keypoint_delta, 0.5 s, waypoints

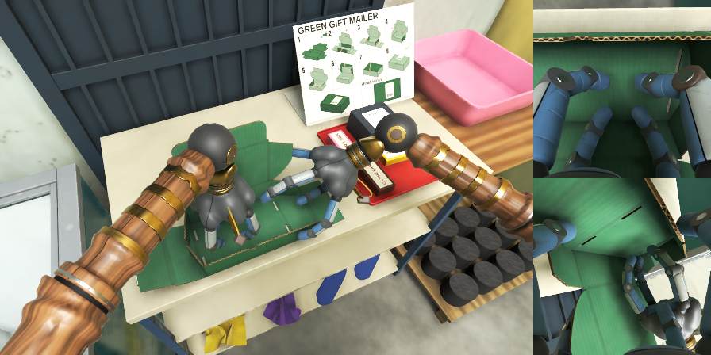R 48 630 433, -77 63 -15, -51 -74 -44, 154, tips 0 -83 179, 93 0 177, 0 91 179, -95 0 177. L -93 669 373, 0 100 1, -38 1 -92, 48, tips 0 34 179, 34 0 179, 0 -34 179, -32 0 179. Base. Camera 1530, 0 78 62, 100 0 0

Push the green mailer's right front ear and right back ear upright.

R501503501512518509487483489t500476497i497500503m500500500r504501503 L499466499506501512494501487t500494500i492500499m500508499r507500499 B500500500
